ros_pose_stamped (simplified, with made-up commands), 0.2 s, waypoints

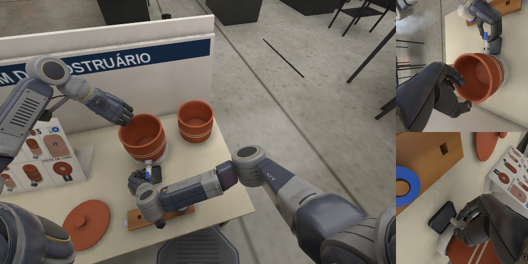R 352 207 69, 78 -13 -61, -10 94 -33, 16, tips 15 31 124, 21 60 125, 3 63 125, -13 56 122, -27 58 109. L 499 292 282, 50 11 -86, 40 85 35, 36, tips 15 -21 124, 21 -72 125, 4 -72 125, -13 -73 122, -27 -75 109. Base. Head 0 54. Camera 106 2 737, 58 0 -81, 0 -100 0
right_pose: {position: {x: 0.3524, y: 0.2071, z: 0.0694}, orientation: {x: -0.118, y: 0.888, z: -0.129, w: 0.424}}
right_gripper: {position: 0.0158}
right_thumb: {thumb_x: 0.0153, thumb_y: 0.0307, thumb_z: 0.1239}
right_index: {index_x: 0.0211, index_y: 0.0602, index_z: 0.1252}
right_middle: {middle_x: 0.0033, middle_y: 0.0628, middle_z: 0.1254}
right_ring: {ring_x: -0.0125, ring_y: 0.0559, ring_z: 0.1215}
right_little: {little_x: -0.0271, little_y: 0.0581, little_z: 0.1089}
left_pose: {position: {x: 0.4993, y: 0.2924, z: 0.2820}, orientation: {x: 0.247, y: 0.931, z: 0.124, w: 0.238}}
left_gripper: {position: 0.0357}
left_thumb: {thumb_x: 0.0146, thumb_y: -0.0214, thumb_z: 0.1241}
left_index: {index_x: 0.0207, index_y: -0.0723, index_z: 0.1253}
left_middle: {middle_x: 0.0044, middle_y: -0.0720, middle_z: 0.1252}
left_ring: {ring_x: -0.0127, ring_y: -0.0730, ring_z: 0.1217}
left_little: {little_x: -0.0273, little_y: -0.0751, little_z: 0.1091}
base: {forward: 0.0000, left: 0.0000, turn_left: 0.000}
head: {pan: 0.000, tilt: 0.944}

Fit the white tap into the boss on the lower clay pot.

right_pose: {position: {x: 0.3533, y: 0.2080, z: 0.0688}, orientation: {x: -0.118, y: 0.888, z: -0.129, w: 0.425}}
right_gripper: {position: 0.0012}
right_thumb: {thumb_x: 0.0148, thumb_y: 0.0427, thumb_z: 0.1206}
right_index: {index_x: 0.0208, index_y: 0.0543, index_z: 0.1223}
right_middle: {middle_x: 0.0039, middle_y: 0.0553, middle_z: 0.1224}
right_little: {little_x: -0.0272, little_y: 0.0581, little_z: 0.1089}
left_pose: {position: {x: 0.4993, y: 0.2927, z: 0.2820}, orientation: {x: 0.248, y: 0.931, z: 0.124, w: 0.238}}
left_gripper: {position: 0.0360}
left_thumb: {thumb_x: 0.0148, thumb_y: -0.0213, thumb_z: 0.1241}
left_index: {index_x: 0.0204, index_y: -0.0725, index_z: 0.1250}
left_ring: {ring_x: -0.0126, ring_y: -0.0722, ring_z: 0.1217}
left_little: {little_x: -0.0275, little_y: -0.0754, little_z: 0.1090}
